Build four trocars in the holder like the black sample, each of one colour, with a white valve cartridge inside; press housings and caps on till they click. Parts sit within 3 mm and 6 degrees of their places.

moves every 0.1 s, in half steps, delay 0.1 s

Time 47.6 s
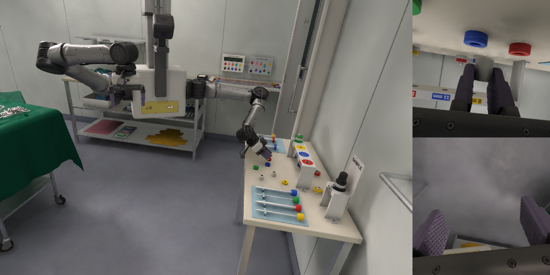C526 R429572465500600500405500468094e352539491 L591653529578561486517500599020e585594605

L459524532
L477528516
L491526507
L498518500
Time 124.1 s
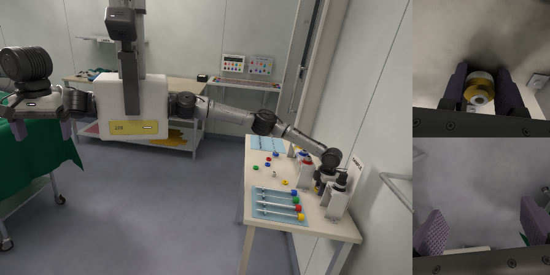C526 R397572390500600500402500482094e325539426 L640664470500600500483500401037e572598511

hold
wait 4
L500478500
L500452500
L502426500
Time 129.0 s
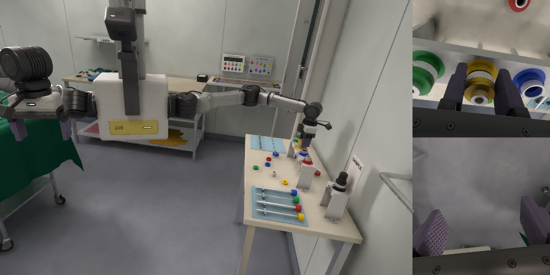C526 R397572390500600500402500482094e325539426 L632630522500600500483500401036e562581563

L490532501
L490532501
hold
hold
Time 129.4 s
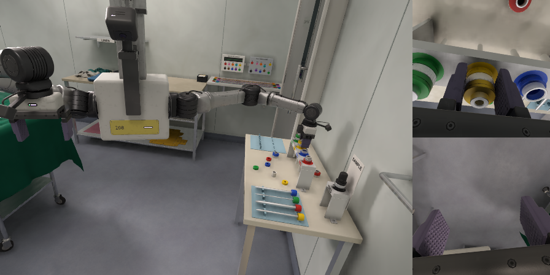C526 R398572390500600500402500482094e325539426 L632631522500600500483500401036e561581564

L494518501e500510500
L496508500
L498504500500500500500
L500500500500500500517
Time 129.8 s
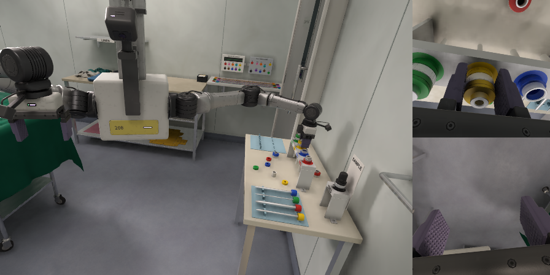C526 R397572390500600500402500482094e325539426 L632631522500600500483500401036e562582564

hold
hold
hold
L500500500
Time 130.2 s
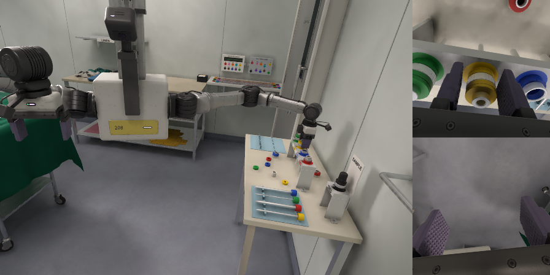C526 R397572390500600500402500482094e325539426 L632630522500600500483500401050e562582564

hold
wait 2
L500478500
L502456498500498500496
L509444491500494500500
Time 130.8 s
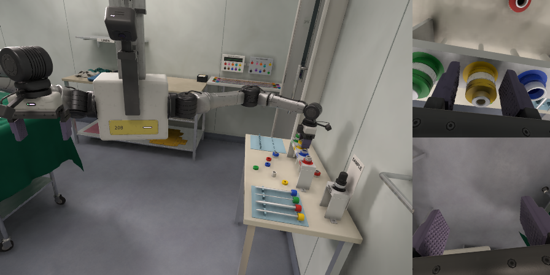C526 R397572390500600500402500482094e325539426 L632630522500600500483500401053e562582564

L516450482500488498500
L524468474502478496500
L529488467502468496500
L533500463502462496500
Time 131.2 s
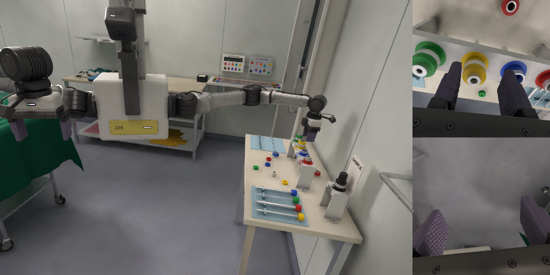C526 R397572390500600500402500482094e325539426 L635619519501600500492500400049e564580559

L533502463501462494500
L533502465501462494500
L533500467499462494500
L529504469501462494500
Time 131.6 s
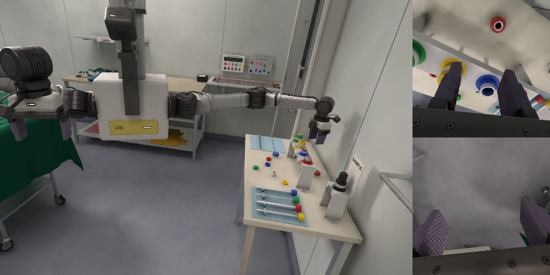C526 R397572390500600500402500482094e325539426 L642619512504600502519501402049e568581549

L526510473501462494500
L522518478502462496500
L518522482502462496500
L513530487504462496500
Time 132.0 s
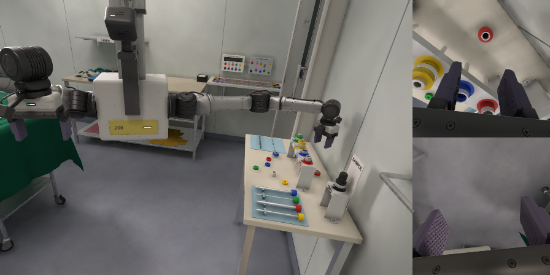C526 R397572390500600500402500482094e325539426 L647621506507600504545500411049e571582540

L509536491504462496500
L506542495504462496500
L504544498504462496500
L502546500504462496500
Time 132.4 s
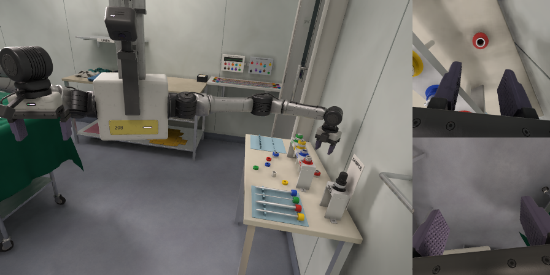C526 R397572390500600500402500482094e325539426 L650628504508599508567501426049e572584535

L502548500504462496500
L500550500504464496500
L500552500504466498500
L500558500502474498500
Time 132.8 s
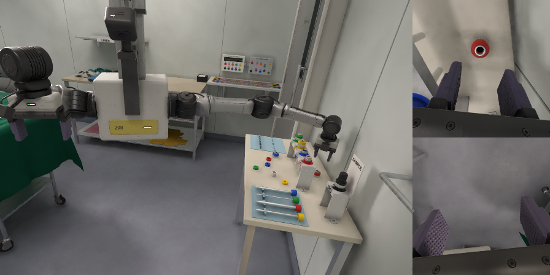C526 R397572390500600500402500482094e325539426 L650638504508599513585500447049e572586532

L502562498502484498500
L500554500
L500538500
L500518502
